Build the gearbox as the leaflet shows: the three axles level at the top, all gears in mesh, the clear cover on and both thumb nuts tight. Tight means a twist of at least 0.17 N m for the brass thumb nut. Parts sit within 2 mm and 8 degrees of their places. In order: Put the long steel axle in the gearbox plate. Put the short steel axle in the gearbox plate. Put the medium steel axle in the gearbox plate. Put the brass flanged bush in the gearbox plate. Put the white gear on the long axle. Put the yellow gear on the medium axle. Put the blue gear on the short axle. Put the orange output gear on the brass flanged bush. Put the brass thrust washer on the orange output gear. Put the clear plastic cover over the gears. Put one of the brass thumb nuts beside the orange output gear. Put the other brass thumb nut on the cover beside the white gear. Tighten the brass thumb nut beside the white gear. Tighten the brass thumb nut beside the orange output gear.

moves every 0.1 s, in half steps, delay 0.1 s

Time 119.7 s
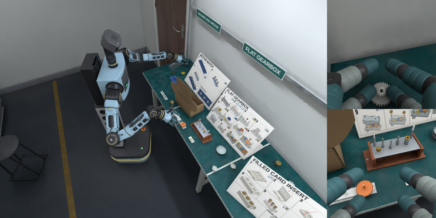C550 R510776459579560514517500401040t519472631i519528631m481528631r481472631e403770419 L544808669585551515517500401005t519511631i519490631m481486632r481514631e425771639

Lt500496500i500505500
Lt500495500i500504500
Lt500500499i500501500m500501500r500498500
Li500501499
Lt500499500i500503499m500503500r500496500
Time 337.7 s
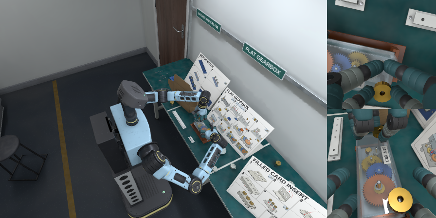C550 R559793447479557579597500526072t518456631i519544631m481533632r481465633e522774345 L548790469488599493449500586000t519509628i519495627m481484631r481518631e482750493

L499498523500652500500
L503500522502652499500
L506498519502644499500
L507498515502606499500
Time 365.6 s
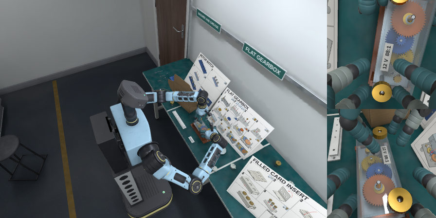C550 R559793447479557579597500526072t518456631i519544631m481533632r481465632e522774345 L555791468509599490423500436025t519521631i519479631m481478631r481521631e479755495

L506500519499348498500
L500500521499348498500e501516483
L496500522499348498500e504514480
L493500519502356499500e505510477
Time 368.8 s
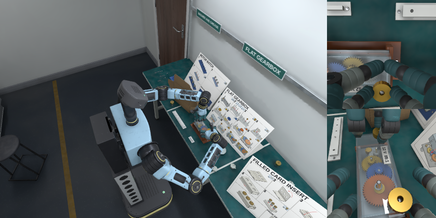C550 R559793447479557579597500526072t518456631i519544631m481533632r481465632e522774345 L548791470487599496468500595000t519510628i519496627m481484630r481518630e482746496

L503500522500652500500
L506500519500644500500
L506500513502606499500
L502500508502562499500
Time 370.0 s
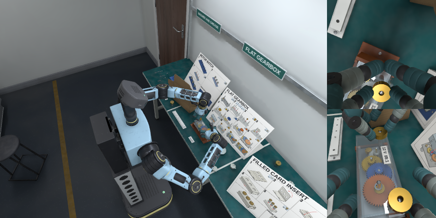C550 R559793447479557579597500526072t518456631i519544631m481533632r481465632e522774345 L548791474489599509565500576000t519510628i519494627m481483630r481517630e483743496

L492500482500366500500i500486504m500496501r500504501
L493500479500348500500m500496501r500504501
L497500478501342502500
L502500479501342502500r500501500
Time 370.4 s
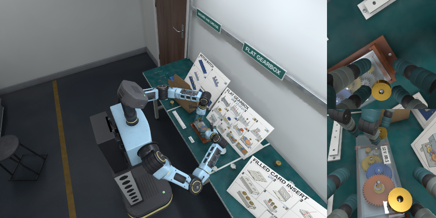C550 R559793447479557579597500526072t518456631i519544631m481533632r481465632e522774345 L548791472487599500502500600024t519520631i519480631m481479631r481521631e483744496

L506500479501342502500
L509500482500342500500
L512500486500340500500e489524504
L516502491500340500500e489522506
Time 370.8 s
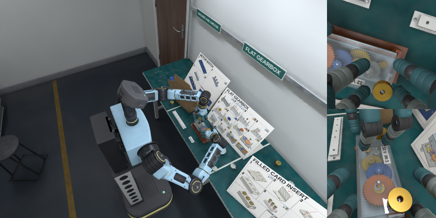C550 R559793447479557579597500526072t518456631i519544631m481533632r481465632e522774345 L549791468491599490426500568025t519521631i519479631m481478631r481522631e482748495

L519500494497340499500
L520500498497342499500m500501500
L520498502497342499500
L517500507499342498500
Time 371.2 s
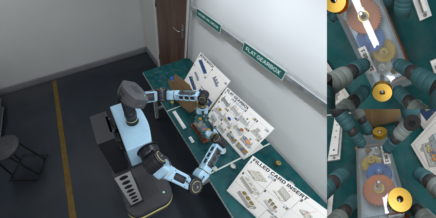C550 R559793447479558579597500526072t518456631i519544631m481533632r481465632e522775345 L553791467501599487401500489025t519521631i519479631m481478631r481521631e480751496

L516500512499340498500
L513500515499340498500
L512500517499340498500
L506500519499348498500e500514485
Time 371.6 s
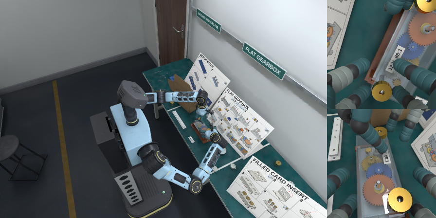C550 R559793447479557579597500526072t518456631i519544631m481533632r481465632e522775345 L556791469511599492443500418025t519521631i519479631m481479631r481521631e479756495

L502500514499388498500
hold
L499500504502472499500
hold
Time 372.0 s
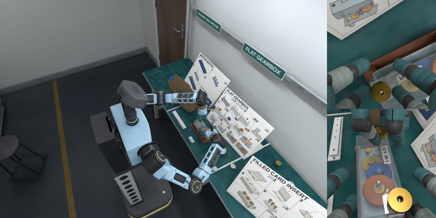C550 R559793447479557579597500526072t518456631i519544631m481533632r481465632e522774345 L556791471514599499497500400025t519521631i519479631m481479631r481521631e478758493

L498500501
hold
hold
L497500499499506498500t500495500i500506500m500506500r500495501
L497500497499518498500r500496500
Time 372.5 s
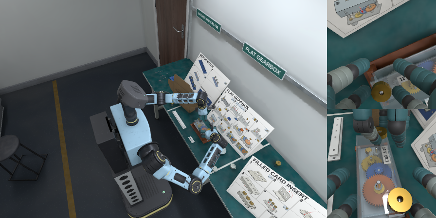C550 R559793447479557579597500526072t518456631i519544631m481533632r481465632e522774345 L556791472514599500500500400025t519521631i519479631m481479631r481521631e479757493

L496500493500558500500t500495500i500506500m500506500r500495500
L494500487500600500500t500499500i500502500m500503499r500498500
L491500484500634500500t500497499i500505498m500508497r500494498
L486500483500650500500t500494498i500510496m500513495r500489496
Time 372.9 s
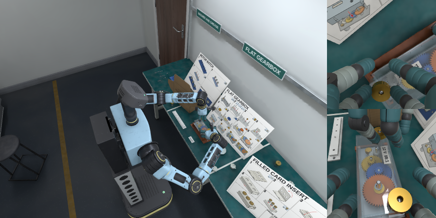C550 R559793447479557579597500526072t518456631i519544631m481533632r481465632e522774345 L556791470513599497477500403014t519516631i519485631m481481632r481518631e478757494

L483500485500656500500t500492496i500513494m500517493r500485494
L479500488500658500500t500494497
L477500493500660500500
L476498497498660501500i500502499
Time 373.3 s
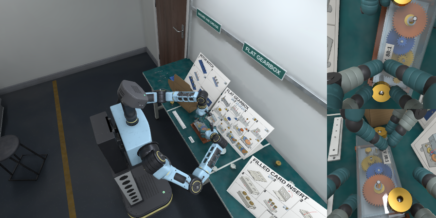C550 R559793447479557579597500526072t518456631i519544631m481533632r481465632e522774345 L554791468507599489413500450000t519509628i519495627m481483631r481517631e479754495

L476498503498660501500t500505502i500494503m500507498r500495499
L477498507498658501500i500493503m500505498r500496499e515468500
L478498511500658500500t500503502i500496502m500508498r500493498e515466500
L480500515500658500500t500497499i500504498m500513495r500487495
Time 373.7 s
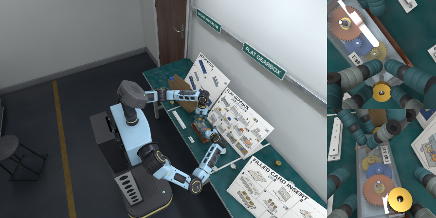C550 R559793447479557579597500526072t518456631i519544631m481533632r481465632e522774345 L551791467496599487406500533004t519512629i519492628m481483631r481519631e480750496

L485500517500660500500t500494497i500508496m500516494r500484494
L488500521501660502500t500495498
L493498523501660502500i500504498
L497498524501660502500t500501501i500499501m500511496r500489496
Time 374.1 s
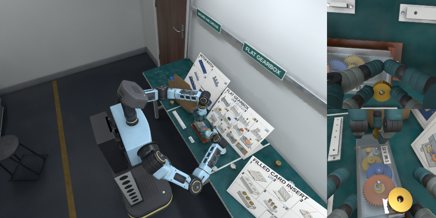C550 R559793447479557579597500526072t518456631i519544631m481533632r481465632e522774345 L548791470487599496473500596000t519509628i519495627m481483631r481518631e482745496

L503500522500658500500t500505502i500493503m500505499r500495499
L507500521500652500500
L505500515502612499500t500501500i500499500m500511497r500490497
L501500510502566499500t500495498i500507497m500516494r500485494
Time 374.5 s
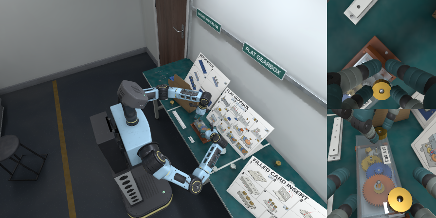C550 R559793447479557579597500526072t518456631i519544631m481533632r481465632e522774345 L548791473488599506545501589005t519512630i519491629m481483631r481518631e483743496

hold
hold
hold
Lt500504501i500494502m500506498r500495498
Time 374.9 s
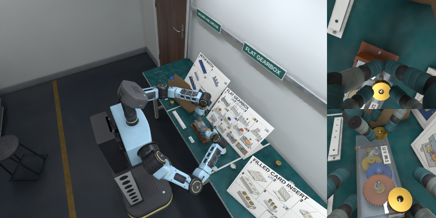C550 R559793447479557579597500526072t518456631i519544631m481533632r481465632e522774345 L549791474490599509568500573000t519509628i519495627m481483631r481517631e483742496

Lt500505502i500493503m500505499r500496499
hold
L496500501500494500500t500504501i500494502m500503499r500497499
L496500499500482500500t500506501i500492502m500499500r500501500
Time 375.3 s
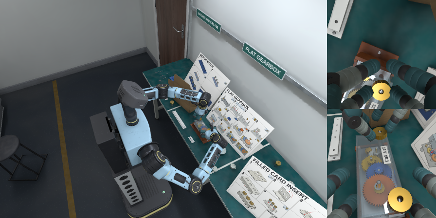C550 R559793447479557579597500526072t518456631i519544631m481533632r481465632e522774345 L549791474490599509568500573007t519513630i519490629m481483631r481518631e483742497

L492500494500448500500t500507501i500490502m500497500r500503500e505500494
L490500488500410500500i500492501m500497500r500503500e504504492
L491500484500382500500m500497500e502506493
L492500482500368500500
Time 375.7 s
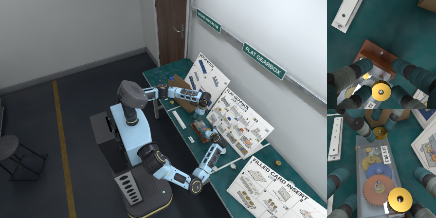C550 R559793447479557579597500526072t518456631i519544631m481533632r481465632e522774345 L548791473488599506544500590024t519520631i519480631m481480631r481520631e483743496

L496500480500362500500m500498500
L500500481500360500500
L503500482498358501500m500499500
L505498484498366501500
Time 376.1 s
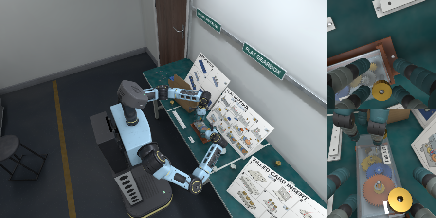C550 R559793447479557579597500526072t518456631i519544631m481533632r481465632e522774345 L548791471487599498481500598025t519521631i519479631m481479631r481521631e482745496

L505498488498400501500
Lm500500501
Lm500501500
L497500499500492500500
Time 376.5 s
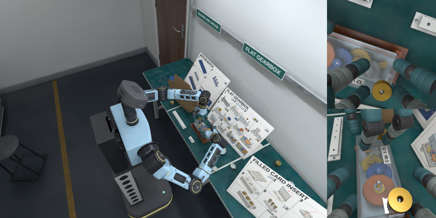C550 R559793447479557579597500526072t518456631i519544631m481533632r481465632e522774345 L549791468490599490428500570025t519521631i519479631m481478631r481521631e481748496

hold
hold
hold
Lt500495500i500505500m500505500r500495500
L498500501
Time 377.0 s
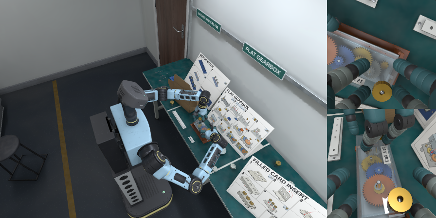C550 R559793447479557579597500526072t518456631i519544631m481533632r481465632e522774345 L549791468491599490427500568025t519521631i519479631m481479631r481521631e481748496

Lt500495500i500505500r500495500
L498500501500502500500t500495500i500505500m500505500r500500499
Lt500498500i500503500m500501500r500498499
Lt500494497i500509496m500510496r500488495
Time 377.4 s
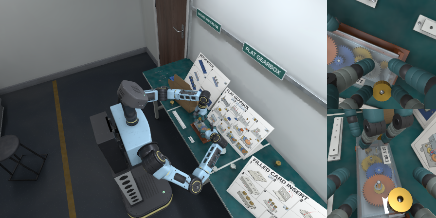C550 R559793447479557579597500526072t518456631i519544631m481533632r481465632e522774345 L549791468491599490427500569013t519514631i519485631m481482631r481520631e481748496

Lt500487493i500521489m500523489r500474489
Lt500479488i500531480m500535480r500463479
Lt500482489i500528481m500537477r500461476
Lt500489495i500517490m500530484r500468483
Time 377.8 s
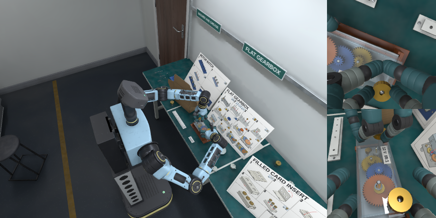C550 R559793447479557579597500526072t518456631i519544631m481533632r481465632e522774345 L549791468490599490428500569000t519506627i519496626m481484630r481517631e481748496

Lt500496498i500508496m500521490r500477490
Lt500503501i500498500m500512495r500486495
Lt500508503i500490503m500503499r500495499
Li500490503
Lt500499499i500502499m500513495r500485494
L498500501t500486493i500520489m500528486r500470485
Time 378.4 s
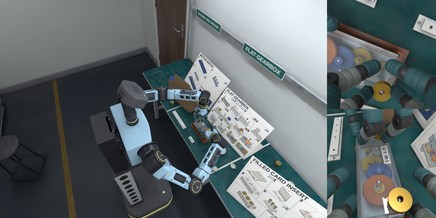C550 R559793447479557579597500526072t518456631i519544631m481533632r481465632e522774345 L549791468490599490428500569009t519514630i519488629m481483631r481518631e481748496

Lt500478487i500531479m500538476r500460475
Lt500483491i500524484m500536478r500462477
Lt500491496i500513492m500528485r500470484
L496500501500512500500t500498499i500504497m500520491r500478490
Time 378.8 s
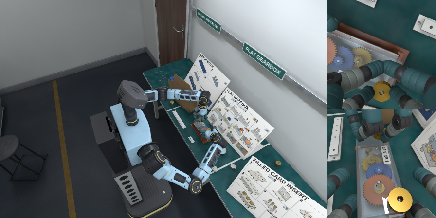C550 R559793447479557579597500526072t518456631i519544631m481533632r481465632e522774345 L549791468490599490428500569000t519507626i519497625m481484630r481517631e481748496

L495500504500532500500t500504502i500495502m500510496r500488496
L494500506500550500500t500509503i500488504m500503499r500495498
L492500507500560500500
L492500509500564500500t500499500i500501500m500512496r500486495
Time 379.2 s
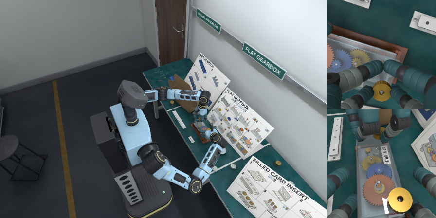C550 R559793447479557579597500526072t518456631i519544631m481533632r481465632e522774345 L548791469489599492440500580006t519513629i519490627m481483630r481519631e482747495

L492500507500564500500t500486493i500519490m500527487r500471486
L494500506500552500500t500477487i500532479m500538476r500460475
L493500504500534500500t500482490i500526483
Lt500488494i500517489m500534481r500466480
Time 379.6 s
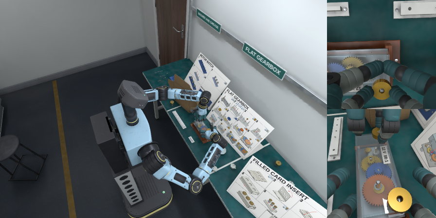C550 R559793447479557579597500526072t518456631i519544631m481533632r481465632e522774345 L548791470487599495465500594000t519507626i519497624m481484630r481517631e482746495

Lt500495498i500509495m500525488r500474487
Lt500501501i500500501m500517494r500483493
Lt500507503i500491504m500507498r500492497
Lt500509504i500488505m500504500r500496499
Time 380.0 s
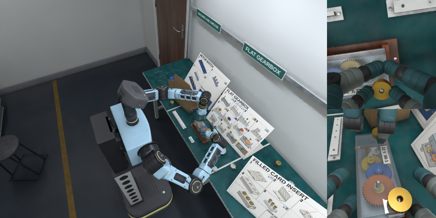C550 R559793447479557579597500526072t518456631i519544631m481533632r481465632e522774345 L548791470487599496472500596000t519508627i519496625m481483630r481517631e482746495

L496500499t500506502i500491503m500506498r500494498
Lt500492497i500511495m500521491r500478491
Lt500480489i500527483m500534480r500465480
Lt500478488i500530480m500538477r500461476
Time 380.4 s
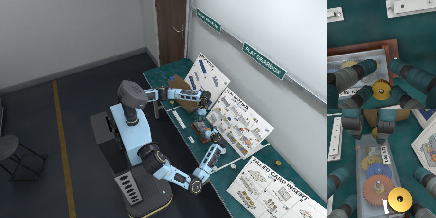C550 R559793447479557579597500526072t518456631i519544631m481533632r481465632e522774345 L548791470487599496472500596009t519514629i519489628m481483631r481517631e482746495

Lt500487492i500519487m500535479r500464478
Lt500494497i500510494m500527486r500472485
Lt500500501i500501499m500518492r500481491
Lt500506503i500492504m500509498r500490497
L496500501500508500500t500509503i500487505m500503499r500496498
L495500504500528500500m500504499
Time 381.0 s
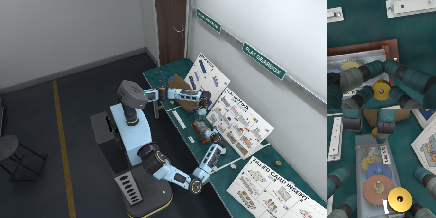C550 R559793447479557579597500526072t518456631i519544631m481533632r481465632e522774345 L548791470487599496472500596000t519509628i519495625m481483630r481517631e482746495

L496500508500546500500t500496498i500505497m500517493r500482493
L497500509500558500500t500483492i500524487m500530484r500468484
L497500509500562500500t500477488i500532479m500538477r500461476
L497500509500564500500t500484491i500523485m500537477
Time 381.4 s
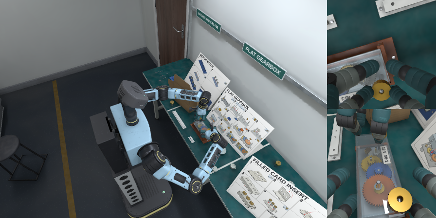C550 R559793447479557579597500526072t518456631i519544631m481533632r481465632e522774345 L548791471487599498490500600000t519509627i519494625m481483630r481517631e482745495

L498500507500556500500t500490495i500514491m500531483r500468482
L497498505501538502500t500497499i500505498m500523490r500477489e504486499
Lt500503502i500496502m500514495r500486495
Lt500509504i500487505m500504499r500496499
